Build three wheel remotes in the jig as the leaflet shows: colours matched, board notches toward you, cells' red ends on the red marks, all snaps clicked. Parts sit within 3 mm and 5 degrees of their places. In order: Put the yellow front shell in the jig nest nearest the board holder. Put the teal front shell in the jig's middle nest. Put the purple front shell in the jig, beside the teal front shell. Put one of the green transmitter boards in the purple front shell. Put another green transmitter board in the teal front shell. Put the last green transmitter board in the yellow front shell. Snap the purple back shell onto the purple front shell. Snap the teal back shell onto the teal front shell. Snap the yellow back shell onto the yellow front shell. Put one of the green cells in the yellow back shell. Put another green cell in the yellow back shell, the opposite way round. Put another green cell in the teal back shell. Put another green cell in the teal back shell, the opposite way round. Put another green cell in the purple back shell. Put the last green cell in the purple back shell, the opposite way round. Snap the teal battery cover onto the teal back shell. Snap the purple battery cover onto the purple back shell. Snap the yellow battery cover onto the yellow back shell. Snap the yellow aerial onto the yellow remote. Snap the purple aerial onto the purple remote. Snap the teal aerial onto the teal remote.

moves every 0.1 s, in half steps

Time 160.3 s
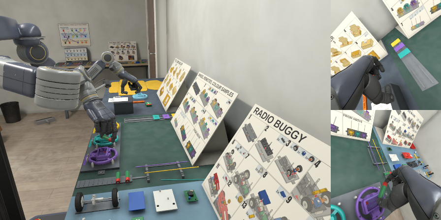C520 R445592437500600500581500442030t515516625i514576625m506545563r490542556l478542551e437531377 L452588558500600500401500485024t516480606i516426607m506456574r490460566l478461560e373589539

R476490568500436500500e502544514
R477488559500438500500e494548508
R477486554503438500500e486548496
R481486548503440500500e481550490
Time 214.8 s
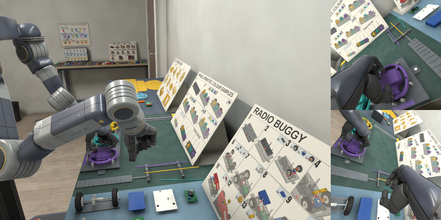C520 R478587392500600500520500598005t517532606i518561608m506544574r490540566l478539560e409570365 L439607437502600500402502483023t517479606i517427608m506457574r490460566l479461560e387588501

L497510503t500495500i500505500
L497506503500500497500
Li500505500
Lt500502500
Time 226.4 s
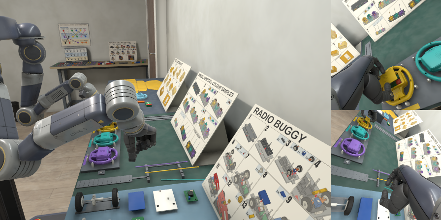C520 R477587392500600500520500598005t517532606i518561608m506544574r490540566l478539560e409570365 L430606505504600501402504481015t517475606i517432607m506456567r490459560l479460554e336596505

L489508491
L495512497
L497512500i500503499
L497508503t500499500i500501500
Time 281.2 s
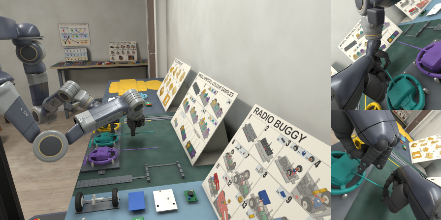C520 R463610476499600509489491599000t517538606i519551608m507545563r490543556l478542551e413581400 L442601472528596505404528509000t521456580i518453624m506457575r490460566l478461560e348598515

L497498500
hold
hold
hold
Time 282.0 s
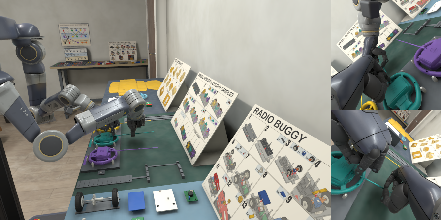C520 R463610476498600509490491599000t517538606i519551608m507545563r490543556l478542551e413581400 L442606472529596505404528508000t521456580i518453624m506457575r490460566l478461560e344597514

L498510501
L498512501
L497516500
L497520500
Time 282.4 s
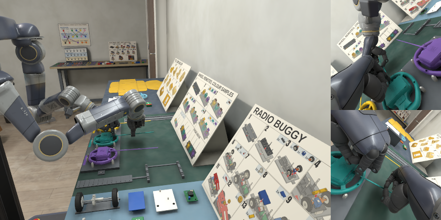C520 R463611476498600509490491599000t517538606i519551608m507545563r490543556l478542551e413581400 L442606472530595504405530508000t521456580i518453624m506457575r490460566l478461560e343597513

Li499499500
hold
Li499498501
R498498501 Li499497501
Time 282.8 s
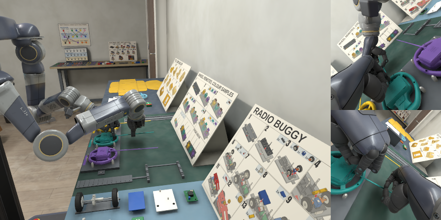C520 R463611476498600509490491599000t517538606i519551608m507545563r490543556l478542551e413581400 L442606472530595504405530508000t521456580i517453624m506457575r490460566l478461560e342597513

hold
hold
R497500500
L498516501
L498504501
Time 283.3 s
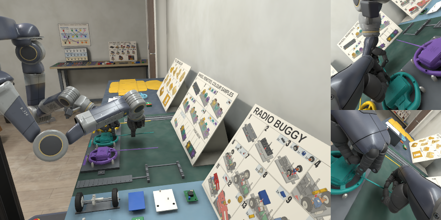C520 R463611477498600509490491599000t517538606i519551608m507545563r490543556l478542551e413581400 L442606472530595504405530508000t521456580i517452624m506457575r490460566l478461560e342597513

L498490501
L498478501501500502500
L497470500
R499496498 L497478500i500501500
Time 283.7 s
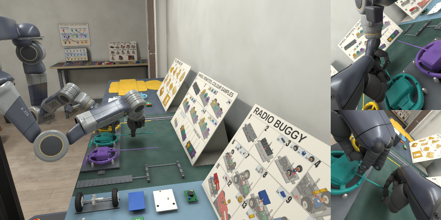C520 R463611477498600509489491599000t517538606i519551608m507545563r490543556l478542551e413581400 L442603472529596505404528508000t521456580i517451625m506457575r490460566l478461560e347598514

R499492498
R497490500
R498488501
R498488501
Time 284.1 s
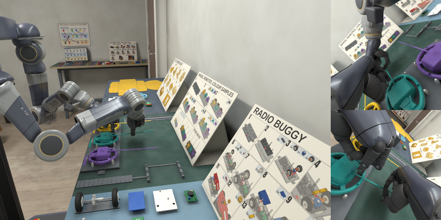C520 R463609476498600509489491599000t517538606i519551608m507545563r490543556l478542551e413581400 L442602472529596505404528508000t521456580i517452624m506457575r490460566l478461560e348598515

R498490501
hold
hold
R499498498
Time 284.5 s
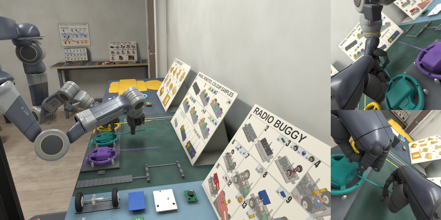C520 R463608477498600509489491599000t517538606i519551608m507545563r490543556l478542551e414580400 L442602472529596505404528508000t521456580i517453624m506457575r490460566l478461560e348598515

hold
L497496503
R499502498498502501500 L497482508
R499506498 L495468515
R499508498 L496464517
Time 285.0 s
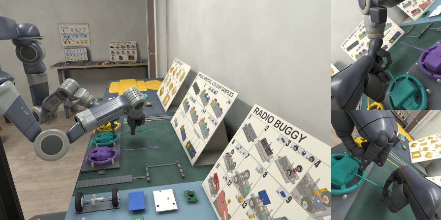C520 R463609476497600508490492599000t517538606i519551608m507545563r490543556l478542551e414580400 L442598474529596505404528508000t521456580i517453624m506457575r490460566l478461560e349598515

R499508498 L497470515
R499506498 L498482510
R499506498t500507496i501493496
Rt500502499i500498499
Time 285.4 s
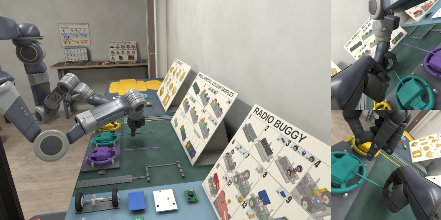C520 R463610476497600508490492599000t517538606i519551608m507545563r490543556l478542551e413581400 L441594476529596505404528508000t521456580i517453624m506457575r490460566l478461560e351598516

Rt500499500i500501500
Rt500498500i500502500
Rt500496500i500504500
Rt500493500i499509500m500499502r500499502l500499501
Rt500496500i499508500m500499506r500498504l500499503
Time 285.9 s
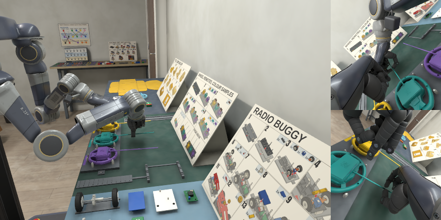C520 R463611476497600508490492599002t517533606i519556608m507545563r490543556l478542551e413581400 L441594476529596505404528508000t521456580i517453624m506457575r490460566l478461560e351598516

Rt500499500m500498507r500497505l501497504
Rm499499507r500499506l501498505
Rm499500506l500499502
Rr500500504l500500502
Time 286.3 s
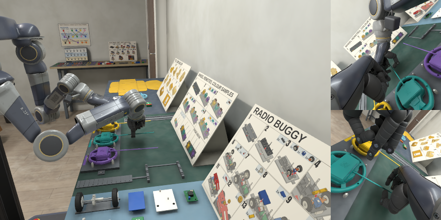C520 R463611476497600508490492599005t517532606i518561608m506543572r490541563l478539556e413581400 L441594476529596505404528508000t521456580i517453624m506457575r490460566l478461560e351598516

Rr500500502l501500502
Rr500500502l501500502
R497496500l500500502 L498496501
R497486500l500500502 L498480507
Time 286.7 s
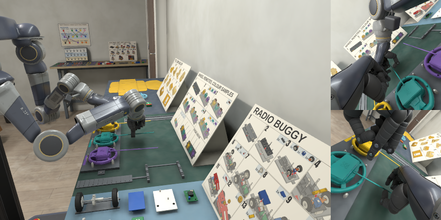C520 R463610476497600508490492599005t517533606i518562608m506543574r490541566l478539558e413581400 L441593476529596505404528508000t521456580i517453624m506457575r490460566l478461560e351598516

R497472500t500496501i499504500 L497466521500498503500e541496517
R500464500501500502500t500492501i499508500 L498468549498494507500
R500460497t500496500i499503500 L498480578496490511500
R496452480500508500500t499491501i499509500e507492484 L499488591496490514500
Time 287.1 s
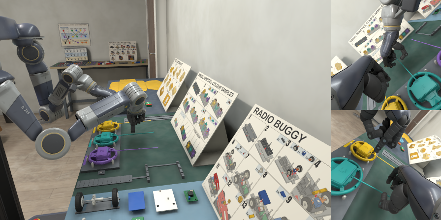C520 R463602475497600509491491599014t517527607i517567608m506544574r490541566l479539560e415579400 L441588489523597504403522503000t521456580i517453624m506457575r490460566l478461560e356597518

R494446456497516500500t498487505i498515506 L498490593496490514500
R491454428497526500500t498483512i498521516 L499488588498490513500
R492466407496534501500t499478515i499525515 L499490579499490511500
R492470399496536501500t499475511i500523507 L498492562499492508500
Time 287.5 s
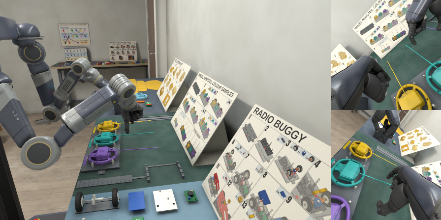C520 R462593458499600507512494599052t515503622i515597625m506544574r490541566l479539560e410582392 L441586507514599503401514496000t521456580i517453624m506457575r490460566l478461560e359597521

R491470397496536501500t503480504 L498494544498494507500
R491472397496536501500t500490500 L498498523
R491472397494536502500t499496499
R491470397494538502500
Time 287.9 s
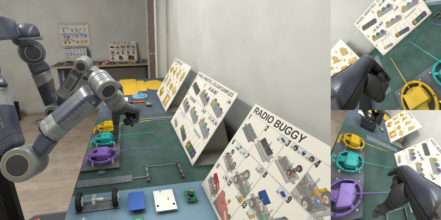C520 R461587436500600504539496592072t515488623i515606623m506544574r490541566l479539560e401585386 L441586511511599503401511494000t521456580i517453624m506457575r490460566l478461560e360596522

R492470399494538502500e475502471
R492472401496536501500e481498472
R492474410496532501500 L498498501
R493480430496526501500 L498498501
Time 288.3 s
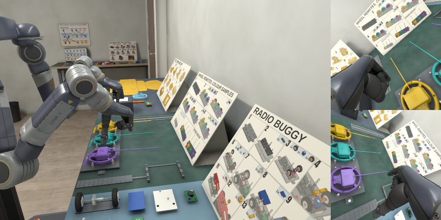C520 R460581415500600502561499579072t515488623i515606623m506544574r490541566l479539560e396586380 L441585511511599503401511494000t521456580i517453624m506457575r490460566l478461560e361596523

R497484450496518501500
R498492473
hold
hold
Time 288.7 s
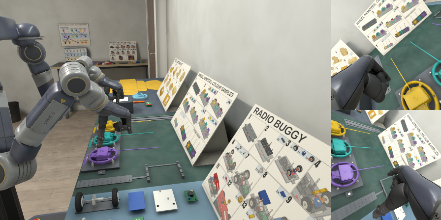C520 R459580410500600500566500575072t515488623i515606623m506544574r490541566l479539560e396586379 L441585511511599503401511494000t521456580i517453624m506457575r490460566l478461560e361596523

hold
hold
hold
hold
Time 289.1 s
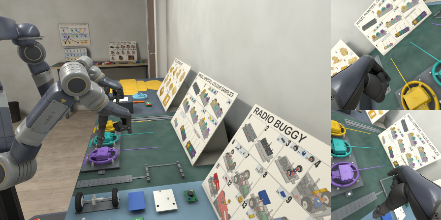C520 R459580410500600500566500575072t515488623i515606623m506544574r490541566l479539560e396585379 L441585511511599503401511494000t521456580i517453624m506457575r490460566l478461560e361596523

hold
hold
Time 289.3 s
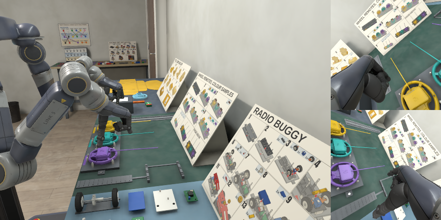C520 R459580410500600500566500575072t515488623i515606623m506544574r490541566l479539560e396585379 L441585511511599503401511494000t521456580i517453624m506457575r490460566l478461560e361596523

hold
hold
hold
hold
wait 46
done
